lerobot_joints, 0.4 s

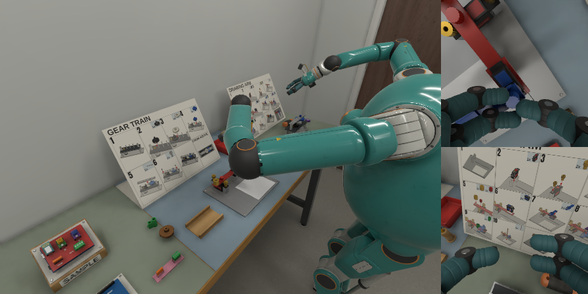R joints 91 98 -78 128 -117 38 -41, 528 -268 235, 72 27 -63, 36 -93 1, 30, tips 0 -24 129, 12 23 131, -12 23 131. L joints 71 61 -52 105 -98 95 17, 467 224 85, 0 -1 -100, 77 -63 0, 0, tips 0 10 129, 12 -13 131, -12 0 127. Torso joints 465. Base. Camera 38 826 589, 57 -65 -51, -76 -65 -2
{"right_j1.pos": 91.3, "right_j2.pos": 98.1, "right_j3.pos": -77.9, "right_j4.pos": 127.5, "right_j5.pos": -116.7, "right_j6.pos": 38.3, "right_j7.pos": -41.3, "right_grip.pos": 24, "right_thumb_x.pos": 0.0, "right_thumb_y.pos": -23.8, "right_thumb_z.pos": 129.2, "right_index_x.pos": 11.5, "right_index_y.pos": 23.3, "right_index_z.pos": 130.8, "right_middle_x.pos": -11.5, "right_middle_y.pos": 23.0, "right_middle_z.pos": 130.6, "left_j1.pos": 71.1, "left_j2.pos": 61.2, "left_j3.pos": -52.0, "left_j4.pos": 104.7, "left_j5.pos": -98.3, "left_j6.pos": 95.2, "left_j7.pos": 16.7, "left_grip.pos": 0, "left_thumb_x.pos": 0.0, "left_thumb_y.pos": 10.1, "left_thumb_z.pos": 129.2, "left_index_x.pos": 11.5, "left_index_y.pos": -13.3, "left_index_z.pos": 131.0, "left_middle_x.pos": -11.5, "left_middle_y.pos": -0.4, "left_middle_z.pos": 126.8, "t1.pos": 465.1, "forward.pos": 0.0, "left.pos": 0.0, "turn_left.pos": 0.0}

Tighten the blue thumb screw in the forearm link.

{"right_j1.pos": 91.4, "right_j2.pos": 98.1, "right_j3.pos": -77.8, "right_j4.pos": 127.6, "right_j5.pos": -116.7, "right_j6.pos": 38.5, "right_j7.pos": -41.1, "right_grip.pos": 24, "right_thumb_x.pos": 0.0, "right_thumb_y.pos": -24.6, "right_thumb_z.pos": 129.6, "right_index_x.pos": 11.5, "right_index_y.pos": 23.4, "right_index_z.pos": 130.8, "right_middle_x.pos": -11.5, "right_middle_y.pos": 23.5, "right_middle_z.pos": 130.4, "left_j1.pos": 71.8, "left_j2.pos": 63.0, "left_j3.pos": -53.9, "left_j4.pos": 105.1, "left_j5.pos": -96.8, "left_j6.pos": 93.9, "left_j7.pos": -35.0, "left_grip.pos": 0, "left_thumb_x.pos": 0.0, "left_thumb_y.pos": 0.5, "left_thumb_z.pos": 123.0, "left_index_x.pos": 11.5, "left_index_y.pos": -3.2, "left_index_z.pos": 125.7, "left_middle_x.pos": -11.5, "left_middle_y.pos": 1.0, "left_middle_z.pos": 125.9, "t1.pos": 465.0, "forward.pos": 0.0, "left.pos": 0.1, "turn_left.pos": 0.0}
